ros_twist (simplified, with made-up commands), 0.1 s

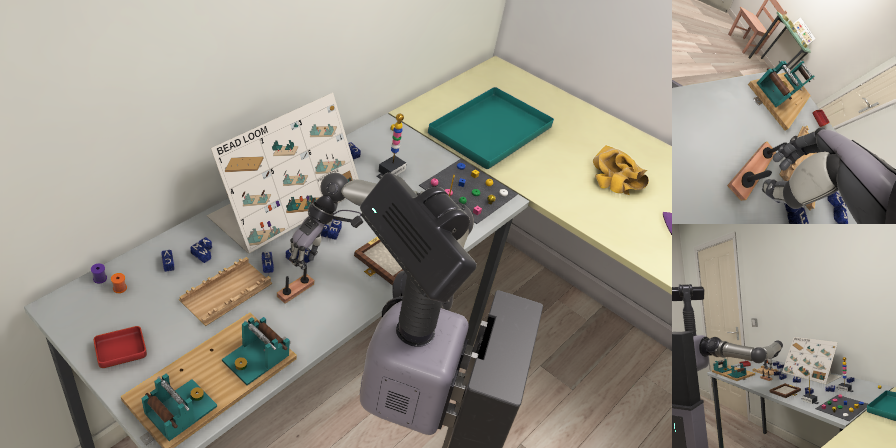R 391 -351 888, 0 0 -100, 42 91 0, 22, tips 12 22 105, 20 57 106, 5 56 105, -8 34 55. Base. Camera -48 847 2210, 22 -70 -68, -93 -35 7

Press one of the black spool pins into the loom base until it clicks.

twist: {linear: {x: 0.007, y: 0.004, z: -0.079}, angular: {x: 0.00, y: 0.00, z: 0.00}}
gripper: {position: 0.016}
thumb: {thumb_x: 0.005, thumb_y: 0.039, thumb_z: -0.010}
index: {index_x: 0.000, index_y: -0.025, index_z: -0.005}
middle: {middle_x: 0.000, middle_y: -0.021, middle_z: -0.010}
ring: {ring_x: 0.000, ring_y: 0.000, ring_z: 0.000}
cmd_vel: {linear: {x: 0.000, y: 0.000}, angular: {z: 0.00}}
